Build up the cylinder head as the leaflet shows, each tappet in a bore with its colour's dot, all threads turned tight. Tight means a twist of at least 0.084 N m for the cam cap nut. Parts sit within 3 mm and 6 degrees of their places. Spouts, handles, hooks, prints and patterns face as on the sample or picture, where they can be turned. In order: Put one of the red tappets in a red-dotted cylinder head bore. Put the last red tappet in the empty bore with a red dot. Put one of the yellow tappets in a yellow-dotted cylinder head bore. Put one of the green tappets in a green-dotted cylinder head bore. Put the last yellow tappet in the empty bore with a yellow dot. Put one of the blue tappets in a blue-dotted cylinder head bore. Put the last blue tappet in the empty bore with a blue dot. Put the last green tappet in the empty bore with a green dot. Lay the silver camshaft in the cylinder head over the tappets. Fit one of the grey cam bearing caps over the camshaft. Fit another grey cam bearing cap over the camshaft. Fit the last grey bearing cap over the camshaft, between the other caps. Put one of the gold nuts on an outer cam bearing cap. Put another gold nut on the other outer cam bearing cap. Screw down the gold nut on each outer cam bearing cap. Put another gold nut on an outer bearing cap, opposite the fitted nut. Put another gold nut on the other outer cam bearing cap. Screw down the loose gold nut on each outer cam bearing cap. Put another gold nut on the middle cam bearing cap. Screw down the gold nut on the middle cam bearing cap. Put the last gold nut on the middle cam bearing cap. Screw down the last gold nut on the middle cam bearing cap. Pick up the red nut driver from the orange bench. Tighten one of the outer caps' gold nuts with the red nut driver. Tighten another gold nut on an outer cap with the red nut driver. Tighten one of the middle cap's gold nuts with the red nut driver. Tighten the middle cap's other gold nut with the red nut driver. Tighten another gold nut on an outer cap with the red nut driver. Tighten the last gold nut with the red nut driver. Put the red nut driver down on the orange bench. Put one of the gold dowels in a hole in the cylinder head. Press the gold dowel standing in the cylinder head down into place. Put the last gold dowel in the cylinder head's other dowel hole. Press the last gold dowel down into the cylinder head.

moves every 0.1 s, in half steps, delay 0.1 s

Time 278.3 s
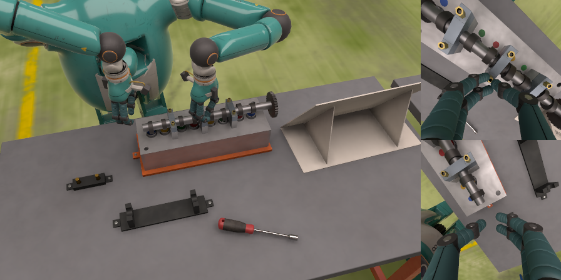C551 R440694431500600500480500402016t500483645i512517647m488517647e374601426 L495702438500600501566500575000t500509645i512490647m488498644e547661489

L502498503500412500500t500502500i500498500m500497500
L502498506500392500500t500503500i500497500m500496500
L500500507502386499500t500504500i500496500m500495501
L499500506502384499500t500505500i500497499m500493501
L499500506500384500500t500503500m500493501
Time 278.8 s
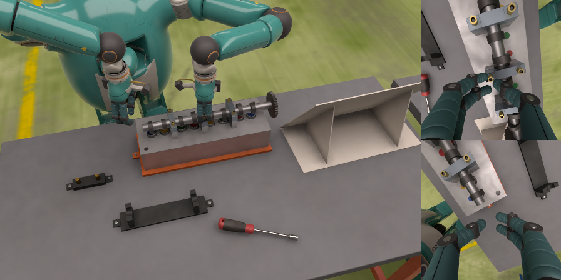C551 R440694431500600500480500402016t500483645i512517647m488517647e374601426 L496702439500600500486500599007t500513645i512486647m488493645e547660490

L496500505500384500500i500500499m500494501
L496500505501384502500m500496501e502488503
L495500503501384502500
L494500502500386500500
L494500502500386500500
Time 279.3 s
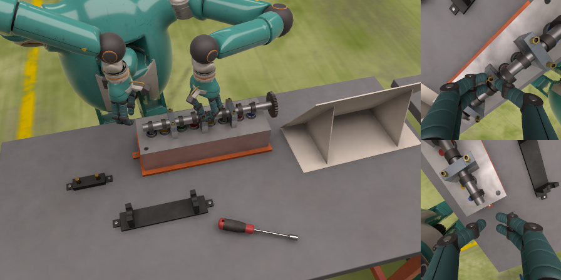C551 R440694430500600500480500402016t500483645i512517647m488517647e374601426 L495702441499600500406499535012t500515645i512485646m488486646e548657491

L494500499500384500500
L496500498502384499500
L495500496502384499500
L495500496501384502500e496486498
L497500495500386500500
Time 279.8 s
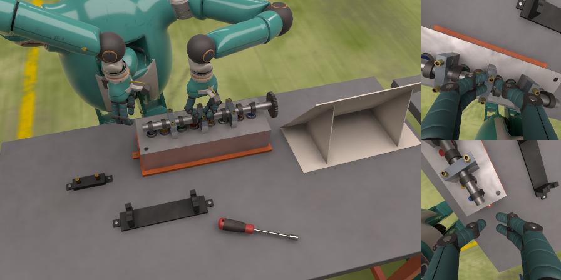C551 R440694430500600500480500402016t500483645i512517647m488517647e374601426 L493702440500600500425500434013t500515645i512485646m488486646e547655490

L498498494500386500500
L498502494500384500500
L499500496500384500500
L501500494500386500500
L503500493500386500500
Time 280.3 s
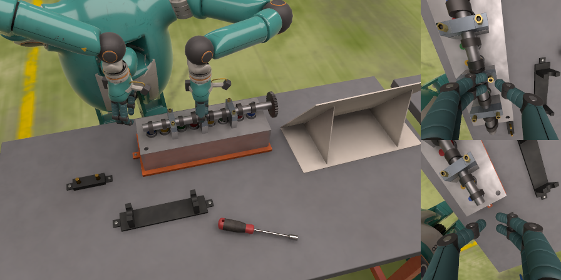C551 R440694430500600500480500402016t500483645i512517647m488517647e374601426 L493702439501600499522499402013t500515645i512485646m488486646e547653489

L504500495501384502500
L505500497501384502500e499486503
L506500498502384499500
L506498498502386499500
L504500499500394500500
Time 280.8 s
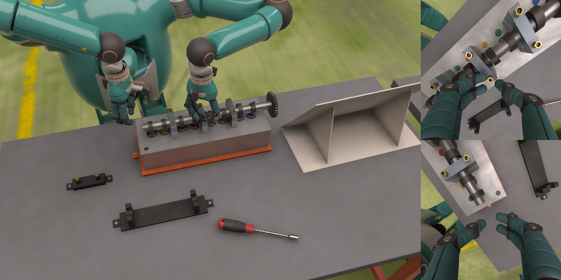C551 R440694430500600500480500402016t500483645i512517647m488517647e374600426 L494702438501600500596499473013t500515645i512485646m488486646e546650490

L503500501500432500500
hold
L500500500500496500500
hold
hold
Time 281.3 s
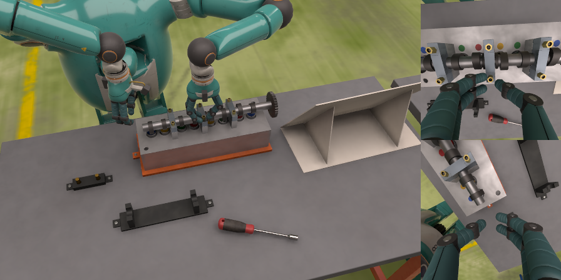C551 R440694430500600500480500402016t500483645i512517647m488517647e374601426 L495702438501600500599499514013t500515645i512485646m488486646e547650490

L500502500t500496500i500503500m500503500
L500504500498500501500t500495500i500504500m500504500
Li500504500
L500500500500508500500t500495500i500504500m500504500
L497500499500548500500t500501500i500499500m500504500
L496500501500592500500t500501500m500504501
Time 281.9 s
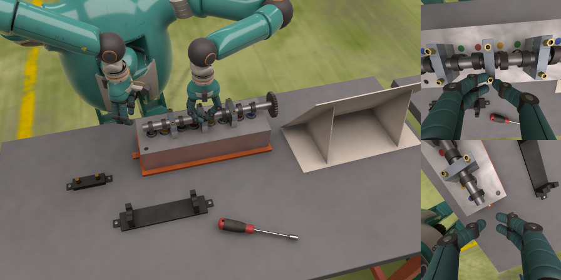C551 R440694431500600500480500402016t500483645i512517647m488517647e374600426 L494702438500600500600500499004t500511646i512488647m488491646e547651490

L496502501498612501500m500504501
L494500502498614501500t500497499i500502499m500500499
L495500503497614499500t500494498i500505499m500502498e499502498
L496500505499616498500t500491496i500508497m500504497
L499500506500616500500t500491496
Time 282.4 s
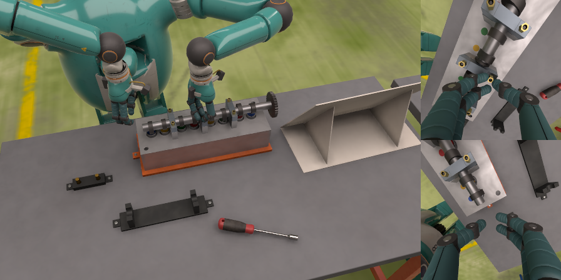C551 R440694430500600500480500402016t500483645i512517647m488517647e374601426 L493702438500600499548499412000t500509645i512489646m488495645e547653490

L499500506500614500500
L499502506498614501500t500494498
L500502507498616501500
L503500508499616498500
L503500505499616498500e502502503
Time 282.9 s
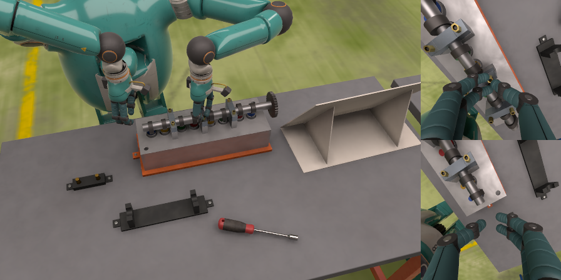C551 R440694430500600500480500402016t500483645i512517647m488517647e374601426 L493702440499600499446499416000t500508645i512490646m488497644e547656490

L505502504500614500500i500506498
L507502503498614501500
L507502503498616501500
L508500502497616499500
L507500500499616498500
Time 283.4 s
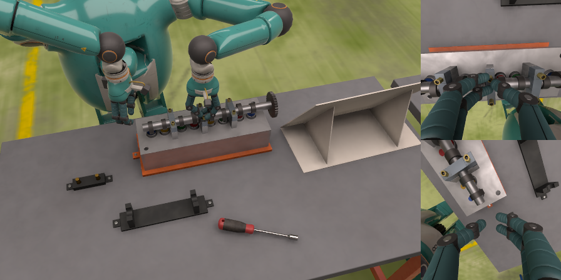C551 R440694431500600500480500402016t500483645i512517647m488517647e374601426 L494702441499600500400499508000t500508645i512490646m488497644e548657491

L506502498499614498500e500502500
L507502495500614500500t500493497
L507500495498614501500i500506498
L505502494498616501500
L503502493498616501500
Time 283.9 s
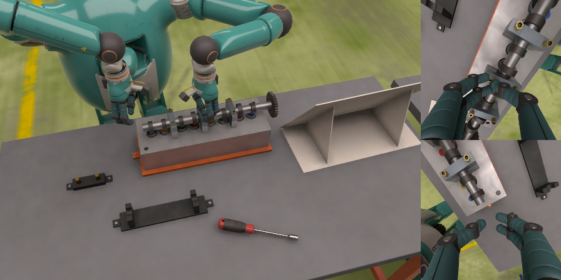C551 R440694431500600500480500402016t500483645i512517647m488517647e374601426 L495702440499600500459499591000t500508645i512490646m488497644e548659491

L503502493499614498500
L500502493499614498500
L500502493498616501500
L498500494498608501500
L498500497500568500500e498498497
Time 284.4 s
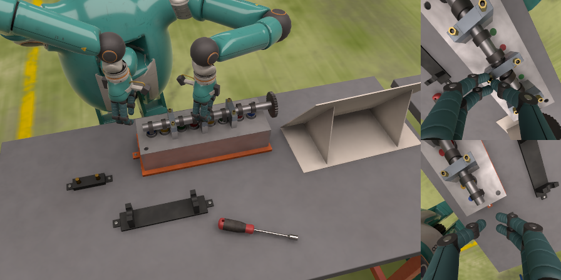C551 R440694431500600500480500402016t500483645i512517647m488517647e374601426 L496702438500600500558500581000t500508645i512490646m488497644e547662489

L499502498500526500500
hold
Lt500497499i500505499m500499501
Li500504499m500500501
L499500498500498500500t500499500i500502500m500501500
L499500498500490500500t500501500i500499500m500500499
L501500502500450500500t500502499i500498499m500498499
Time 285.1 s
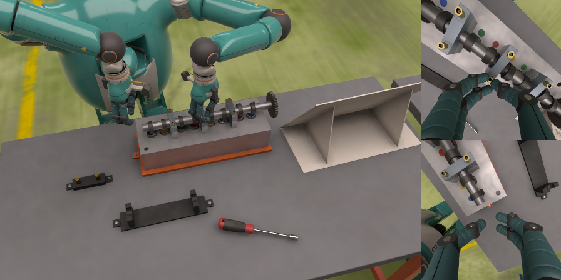C551 R440694431500600500480500402016t500483645i512517647m488517647e374600426 L495702438500600500567500575000t500509645i512489647m488497645e547661489

L502500503500410500500t500503500i500496500m500496500
L502498506500390500500t500503500i500496500m500495501
L500498507502386499500t500503500i500498500m500497500
L499500506502386499500i500501500m500497500
L498502504500386500500t500502500i500501500m500495501
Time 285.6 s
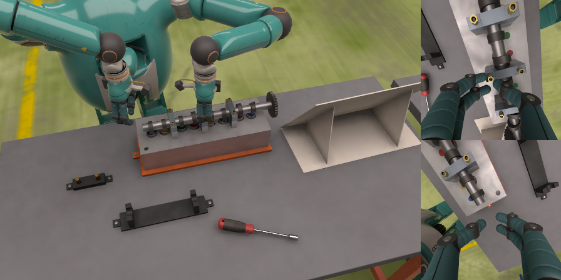C551 R440694431500600500480500402016t500483645i512517647m488517647e374600426 L496702439500600500486500599007t500513645i512485646m488493645e547660490

L496500505500384500500e503488505
L496500505500384500500t500502501m500496502
L495500503500384500500m500497501
L494500502501384502500
L494500502501384502500
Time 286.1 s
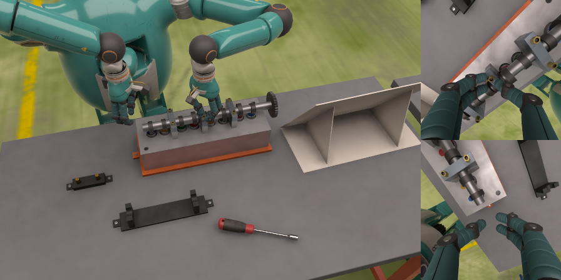C551 R440694430500600500480500402016t500483645i512517647m488517647e374600426 L495702440500600500406500535012t500515646i512486646m488487646e548657491

L494500499500386500500
L494500499502386499500m500499500e498486497
L495500496502384499500
L497500495500384500500
L497500495500386500500
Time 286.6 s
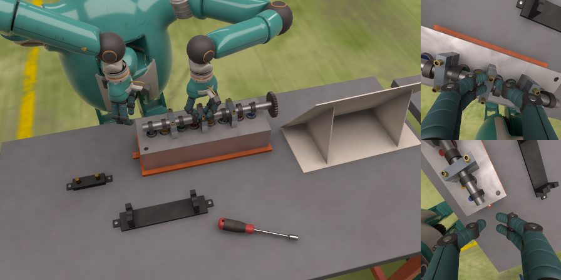C551 R440694430500600500480500402016t500483645i512517647m488517647e374601426 L493702440500600500425500434012t500515646i512486646m488486646e547655490

L498500497500386500500
L498500494500384500500
L500500493500384500500
L501500494500384500500
L502500496501386502500e498484501
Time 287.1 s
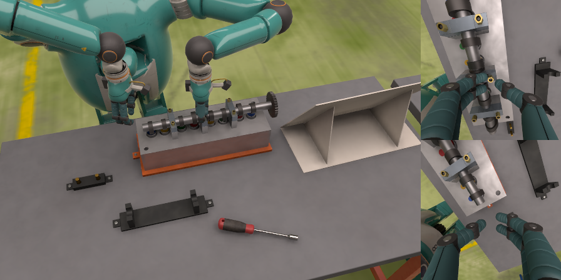C551 R440694430500600500480500402016t500483645i512517647m488517647e374601426 L493702439500600499522499402013t500515646i512486646m488485646e547654489

L504500495501386502500
L505500497502384499500
L505500497502384499500
L506500498500384500500
L506500498500392500500
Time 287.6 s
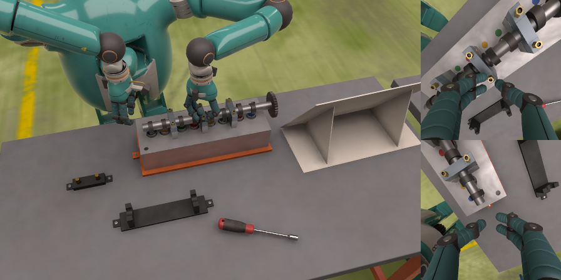C551 R440694430500600500480500402016t500483645i512517647m488517647e374601426 L494702438501600500596499473013t500515646i512486646m488485646e547651490

L503500501500432500500
hold
hold
hold
L500502500t500495500i500505500m500504500
hold
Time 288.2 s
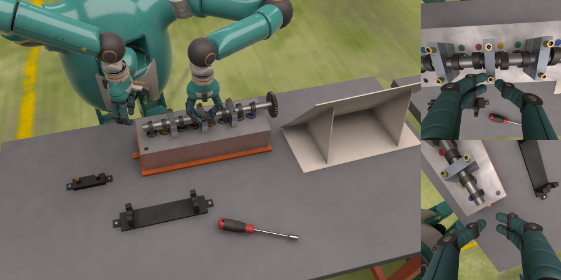C551 R440694430500600500480500402016t500483645i512517647m488517647e374601426 L495702438501600500599499513012t500515646i512486646m488486646e547650490

L501502502t500494500i500505500m500504500
L501502502500508500500t500494500i500499500m500505500
L498502501500546500500t500500499
L496502501500590500500m500505500
L493500500498612501500t500497499i500502499m500500499
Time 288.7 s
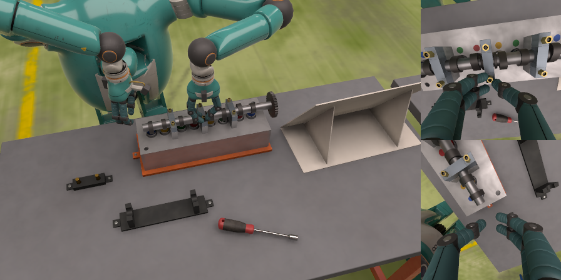C551 R440694430500600500480500402016t500483645i512517647m488517647e374601426 L494703438501600500599499489004t500510646i512487647m488492647e547651490

L494500502498614501500t500493498i500505499m500501499
L495500503500614500500t500490497i500507498m500503498e499502498
L495500503500616500500t500489496i500508497m500505498
L496500505500616500500
L497500507500616500500m500502499
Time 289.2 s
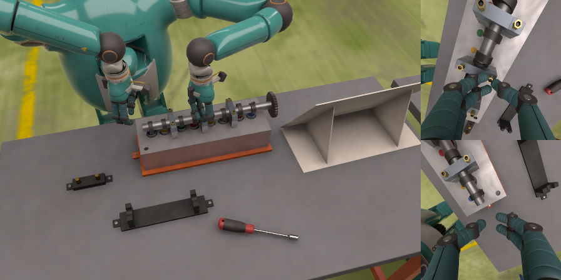C551 R440694430500600500480500402016t500483645i512517647m488517647e374600426 L493703438500600500538500408000t500508645i512489647m488496644e547653490

L498500508498614501500t500492496
L501500509498614501500
L503502508500616500500
L503502508500616500500
L505500507500614500500e503502505
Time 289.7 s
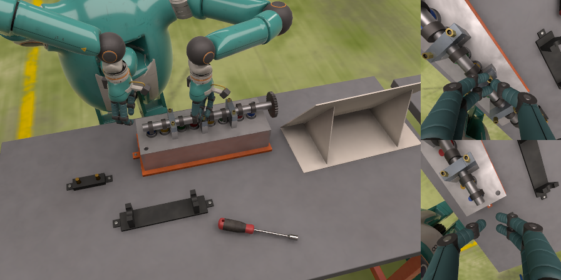C551 R440694430500600500480500402016t500483645i512517647m488517647e374600426 L493703440499600500437499422000t500508645i512489647m488497644e547656490

L506500505500614500500e503500505
L508500504497616499500
L509500503497616499500
L510500500500616500500
L509500499500614500500
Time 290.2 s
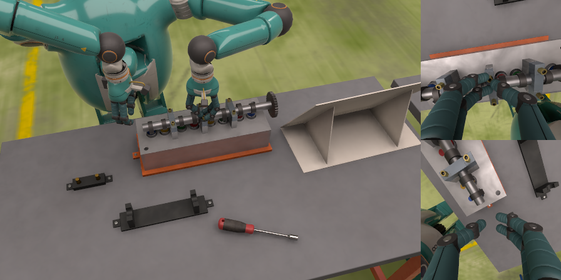C551 R440694431500600500480500402016t500483645i512517647m488517647e374600426 L494703441499600500402499518000t500508645i512489647m488497644e548658491

L508502497500614500500
L507502495497614499500
L505502494498616501500e500502500
L505502494500616500500
L504500492499614498500
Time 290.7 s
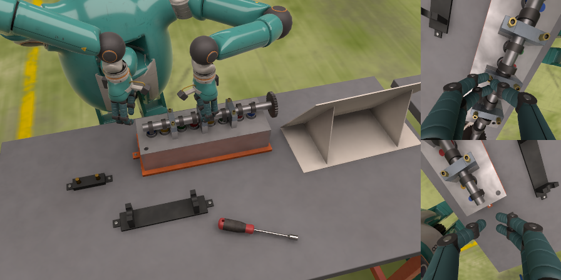C551 R440694431500600500480500402016t500483645i512517647m488517647e374600426 L495703440500600501469499595000t500507645i512489647m488497644e548659491

L502500492497614499500
L500502493498616501500
L498502494500608500500
L497502495500568500500t500495498i500506498m500499501
hold
